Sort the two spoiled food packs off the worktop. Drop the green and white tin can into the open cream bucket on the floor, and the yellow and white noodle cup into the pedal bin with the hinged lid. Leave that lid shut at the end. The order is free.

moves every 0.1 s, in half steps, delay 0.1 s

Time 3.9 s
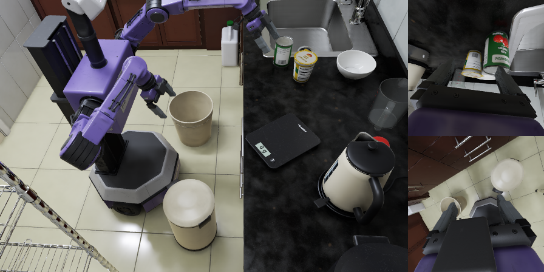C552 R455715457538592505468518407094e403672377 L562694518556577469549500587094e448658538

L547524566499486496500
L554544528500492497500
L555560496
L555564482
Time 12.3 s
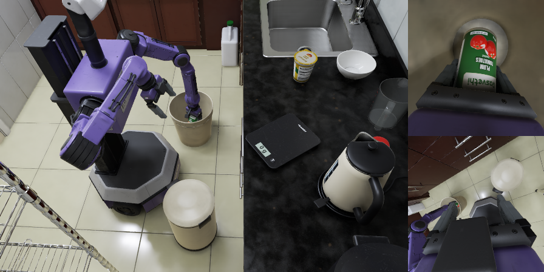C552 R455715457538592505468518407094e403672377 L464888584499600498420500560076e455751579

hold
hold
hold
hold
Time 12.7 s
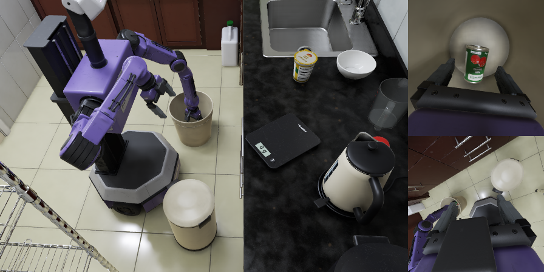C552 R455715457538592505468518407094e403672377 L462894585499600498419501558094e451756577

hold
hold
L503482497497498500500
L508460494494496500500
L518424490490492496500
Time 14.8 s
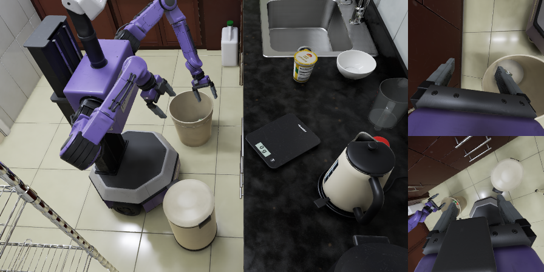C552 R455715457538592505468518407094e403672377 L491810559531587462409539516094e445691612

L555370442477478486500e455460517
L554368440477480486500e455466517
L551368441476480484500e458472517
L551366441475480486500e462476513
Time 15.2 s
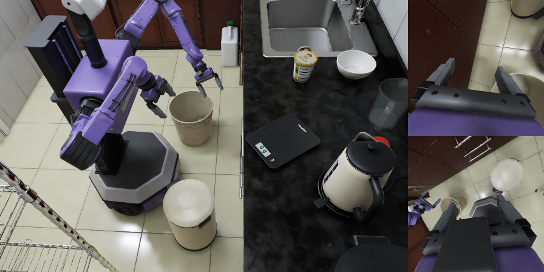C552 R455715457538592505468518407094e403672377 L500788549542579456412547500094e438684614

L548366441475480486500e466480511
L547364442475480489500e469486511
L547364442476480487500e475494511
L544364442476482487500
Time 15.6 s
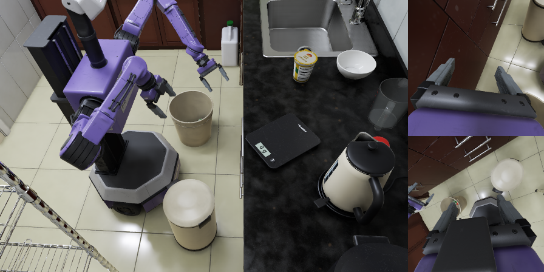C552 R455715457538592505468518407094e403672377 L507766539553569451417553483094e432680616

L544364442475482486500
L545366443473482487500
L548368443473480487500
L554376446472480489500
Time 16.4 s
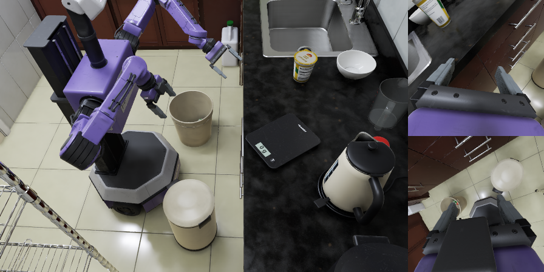C552 R455715457538592505468518407094e403672377 L524726521572546448431552449094e434680615

L589440459462478493500
L598454462460476494500
L605464466459476496500
L606472467456474496500
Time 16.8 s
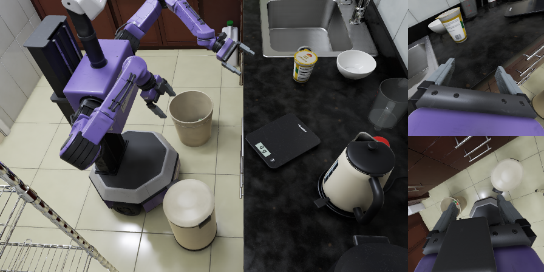C552 R455715457538592505468518407094e403672377 L539716515580533450440541431094e444682609

L607476469456474496500
L607478469456474496500
L609478470456476496500
L609478470456476496500
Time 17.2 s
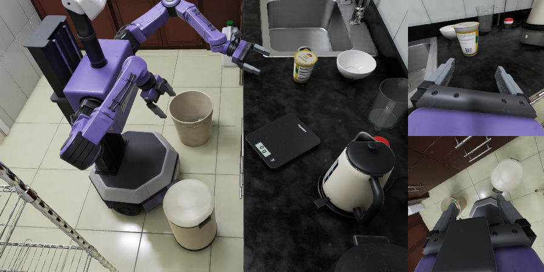C552 R455715457538592505468518407094e403672377 L557712510588520456452523415094e455689600

L605480472458476497500
L586484476466480497500
L562490483475484497500
L535494490
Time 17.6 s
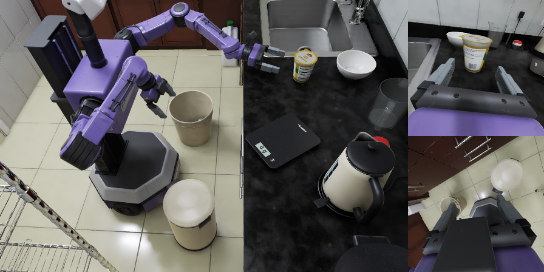C552 R455715457538592505468518407094e403672377 L573708505593509464463503407094e464696588

hold
hold
L500502500500500500500
hold
hold
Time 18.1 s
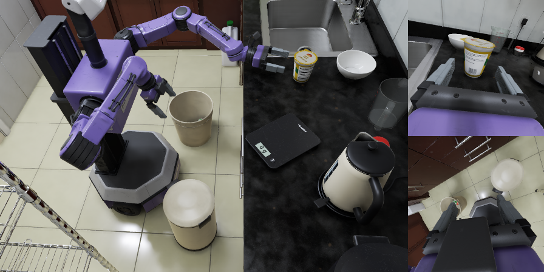C552 R455715457538592505468518407094e403672377 L576708504594507466466500406094e467699584

L514502494
L530502487
L549504479
L564506473
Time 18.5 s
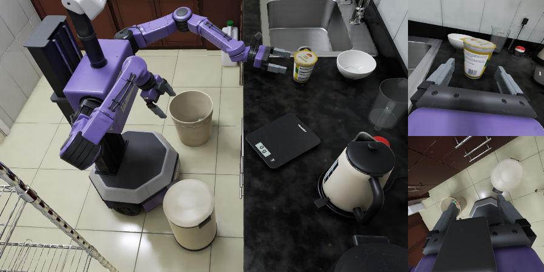C552 R455715457538592505468518407094e403672377 L579708503594507466466500406094e467699582

L571508472
L573508472
L571506474
L564504476
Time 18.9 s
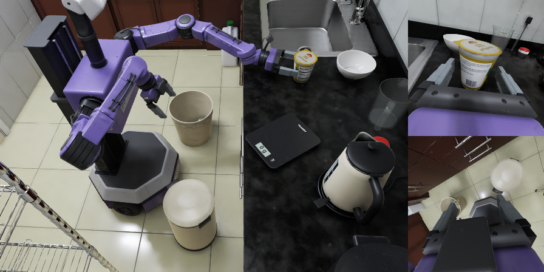C552 R455715457538592505468518407094e403672377 L590709499594507466466500406094e471701570

L549504482
L534500486
hold
L508498497
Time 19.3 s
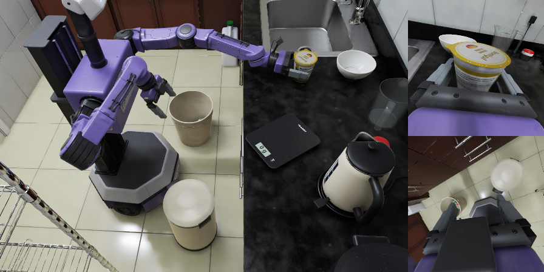C552 R455715457538592505468518407094e403672377 L598710496594507466466500406094e472703554

hold
L501500501500500500497
hold
L500500500500500500497
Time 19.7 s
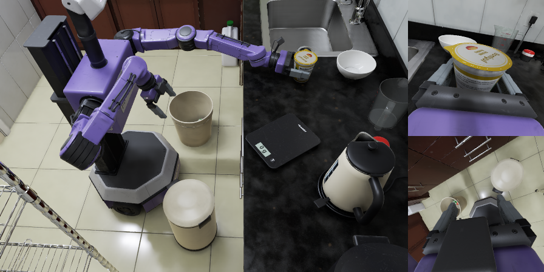C552 R455715457538592505468518407094e403672377 L599710496594507466466500406091e472704551

hold
L500498500500500500497
hold
L500498500500500500497
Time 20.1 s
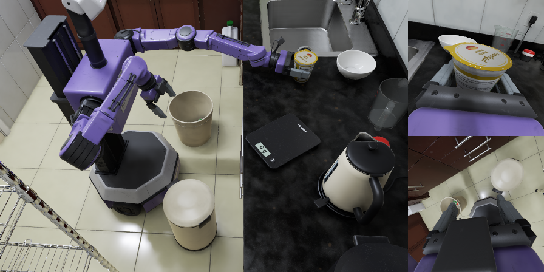C552 R455715457538592505468518407094e403672377 L599710496594507466466500406085e472704551

hold
hold
L500500500500500500497
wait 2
R504506499494496500500 L490490501
R508512497490492499500 L479478507
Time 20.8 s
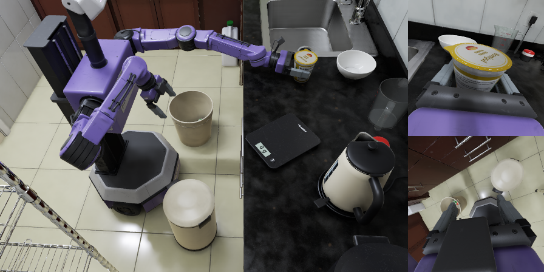C552 R455715457538592505468518407094e403672377 L599710496594507466466500406083e472703551

R516524496482484499500 L460454514
R523534494475476497500 L445436521501500499500
R528542494469472497500 L425430521
R533544493467470496500 L411438519501504501500
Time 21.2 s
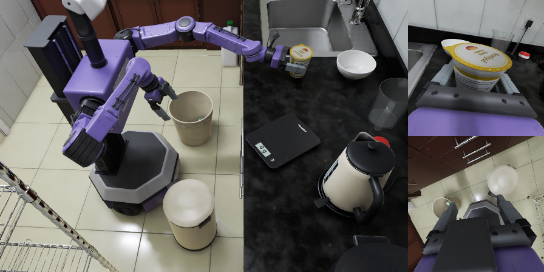C552 R457719456539592499477509403094e405671378 L593703498594507466466500406083e472699561

R533544493467470496500 L393462512501506504500
R533544493467468496500 L377486504503510506500
R533546493467468496500 L363504499503512508500
R533546493467468496500 L357512496504514510500
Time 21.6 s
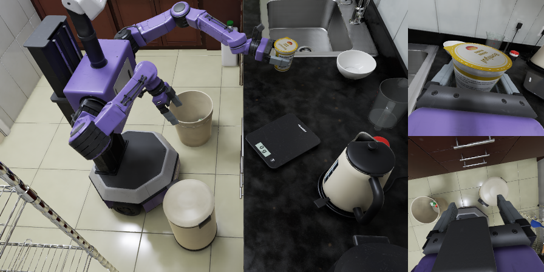C552 R463726455542590489494491401094e410668383 L575697500593509463463500407083e467690578

R533546493466470494500 L356516495504514510500
R533544493466470494500 L354518493504514510500
R533544493466470494500 L354520493504514510500
R535544493466468497500 L354518493504516510500
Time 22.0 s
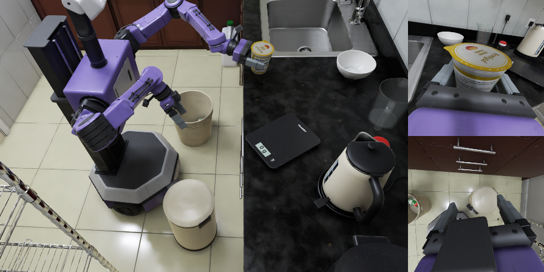C552 R468734454547586480511472405094e415665388 L552699499589514457456500410083e460687592

R534542494467468496500 L356522492506516511500
R533540493467470496500 L360524490506514511500
R525534494473476496500 L378524492506512508500
R518524496480482497500 L404520492504510507500
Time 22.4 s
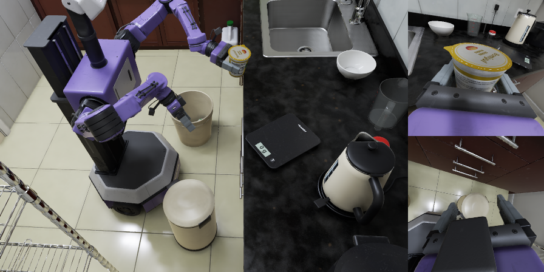C552 R474741453553581473526454415094e420663394 L529703498584520450449500414083e452685602

R510514499 L442516496
R506506500 L472508497
hold
hold
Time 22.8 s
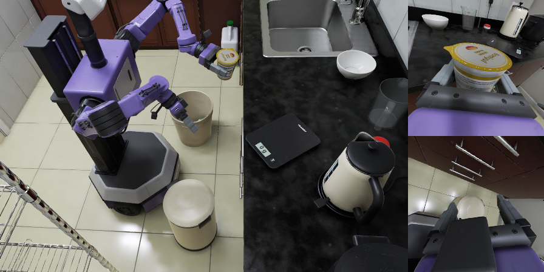C552 R476743453555578471531449420094e422663397 L519705497582523448446500416083e449685605

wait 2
R500508500e503512497 L500508500e499506499
R500522500e503526497 L500522500e500520500
R500540500e501542499 L499540499e500536500
R500556500e503552500 L499556499e500552500
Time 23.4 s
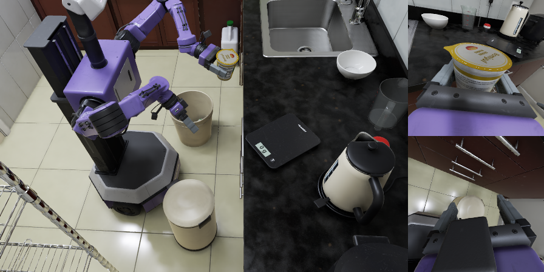C552 R476745453555578471531449420094e422664397 L519706497582523448446500416083e449686605

R500566500e506558503 L500566500e503560500
R500564500e504558501 L500564500e501558501
R500558500e501556501 L500558500e500556500
R500554500e500556500 L500554500e500556500
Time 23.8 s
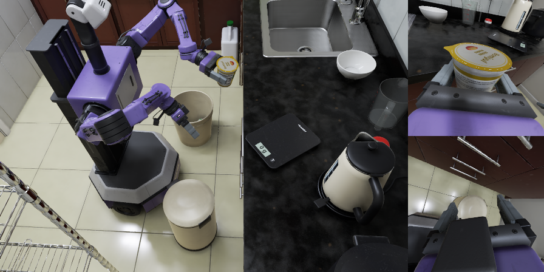C552 R476754453555578471531449420094e423673397 L519716497582523448446500416083e449695605

R500554500e500554500 L499554499e500556500
R500552500e500554500 L500552500e500554500
R500554500e500554500 L500552500e500552500
R499550501e499552499 L500548500e499552501
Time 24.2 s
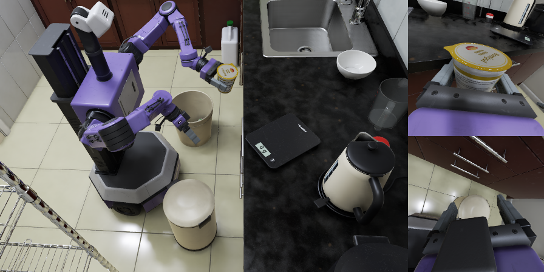C552 R476763453555578471531449420094e423682397 L519725497582523448446500416083e449704605

R497540500e493550496 L500540500e497548500
R500524500e492534497 L500524500e497532500
Re494518497
hold
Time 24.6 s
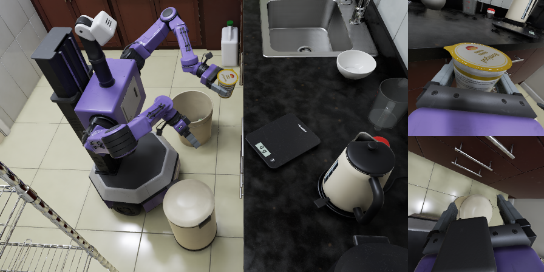C552 R476771453555578471531449420094e423690397 L519732497582523448446500416083e449712605

hold
hold
R500514503499494499500 L496510496501502501500
R501530507496488496500 L489518492503504503500
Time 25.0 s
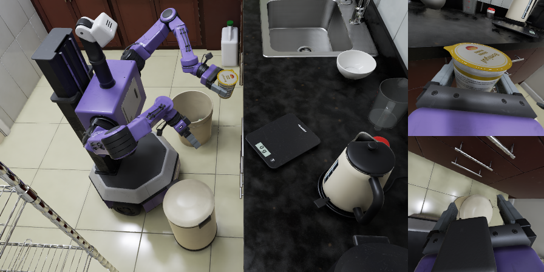C552 R476771453555578471531449420094e422690397 L519732497582523448446500416083e449712605

R504560516493476493500 L480534483506506506500
R506584523490466490500 L474546477509508508500
R504602530489458489500 L470558470510510510500
R504610533489454489500e564540547 L467562468511510511500
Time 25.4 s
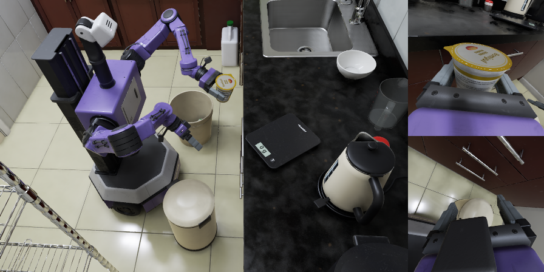C552 R477780455562575476539444427094e426692399 L516738494579527446443501418083e450712604

R503614534489454489500e568548551 L466564466511510511500
R503614534487454490460e568556554 L465564468511510511500
R499610530487454487460e564558555 L465566468511510511500
R492604525487452487460e557558554 L466566469511512511500
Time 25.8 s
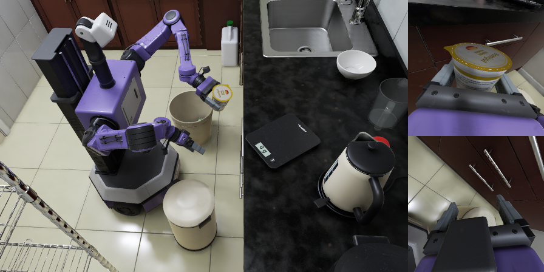C552 R478799460571569487552437443076e437699408 L510748489574536443439502421083e453712601

R480596517489452489460e547556549 L465564468513512510500
R470588510489452489460e540554545 L465562468513512510500
R459580501487452490478e534550542 L465564468511510511500
R449572494487454490500e530550541 L466564469511510511500
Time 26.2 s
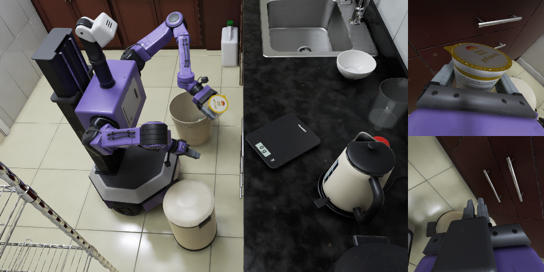C552 R475814463577564502560429462000e445708416 L505759483568544441434504425083e456713596

R436562485487454490500e526548540 L466564469511510511500
R426554478487454490500e523548540 L465564468511512511500
R418548472487452490500e521550538 L465562468511512511500
R414544470487452490500e520560540 L463564469511510511500
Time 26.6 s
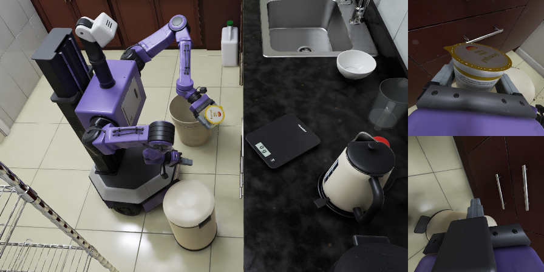C552 R465825460578560518563424484000e450716423 L499769478562552441429504430083e460713591

R411542468487454490500e518570538 L463564469511510511500
R409542466487454490500e516580532 L463562469511510511500
R414548465487456490500e511592523 L463562469511512511500
R419554468489458492500e504598507 L462560470511512511500
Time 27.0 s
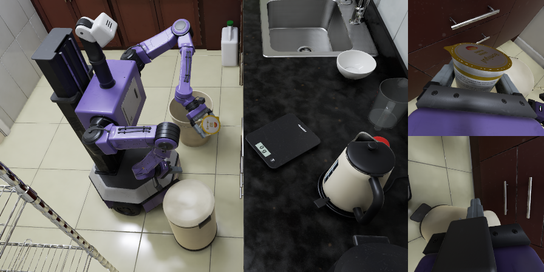C552 R450832455574558534559420506000e453727429 L494780473555559441425503434083e464715584

R428566468487464493500 L460562469511510511500
R438576469487468493500 L459560470511510511500
R449588469487474493500 L458560472513510513500
R458600469489478494500 L455558472511510514500
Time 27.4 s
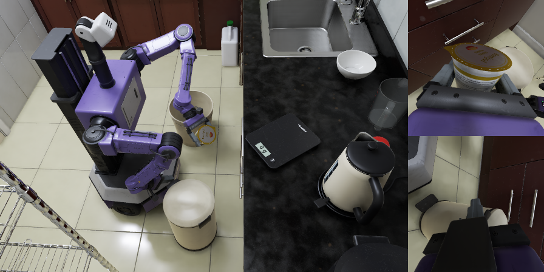C552 R439843449569557545552418524000e453743430 L487790468547566442421503439083e467717576

R470612470489484494500 L453556470511510514500
R479622470489488494500 L453556470511510514500
R487632473489492494500 L452554472511510514500
R493638473487496496500 L450554473511510514500
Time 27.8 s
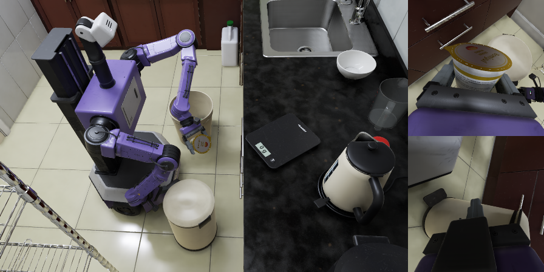C552 R434861445567557548546418533000e449761427 L480799463538574444418500443083e470720568

R496640473487498496500 L448552473511510514500
R497640475487498496500 L449552472511508514500
R497640475489498497500 L448552473511508514500
R497634475489498497500 L452548475510508513500
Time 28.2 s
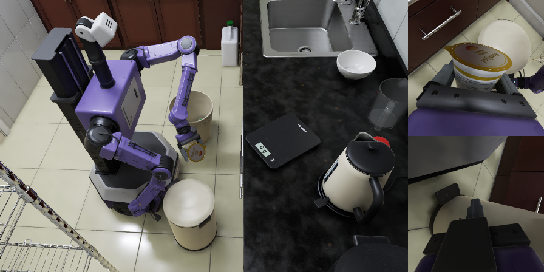C552 R433884440567558546543419539000e440778427 L472808458529580447415497448083e471723560

R499610479490498499500 L459540479509508511500
R499580484492500497500 L470528485506506508500
R500544489494500500500 L483516492
L492508497
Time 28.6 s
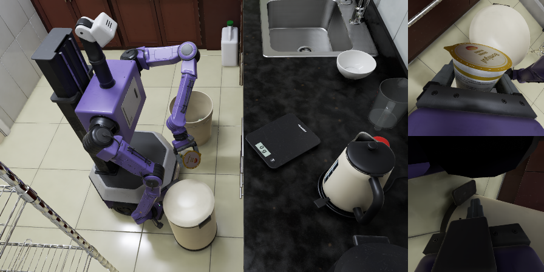C552 R433902437568558544541420543000e427791426 L465814455522584450413494451083e472726553

hold
hold
hold
R503508503
R506518506
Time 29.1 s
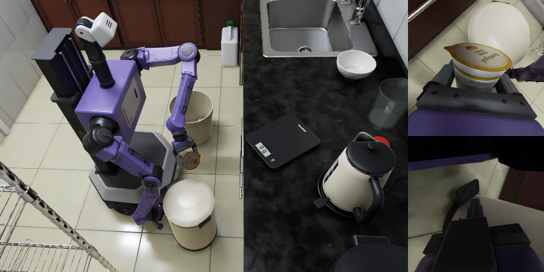C552 R433903437568559544542420544000e426793425 L465815455522584450413494451083e472727552

R510536510
R511546511
R510548510
R507542507
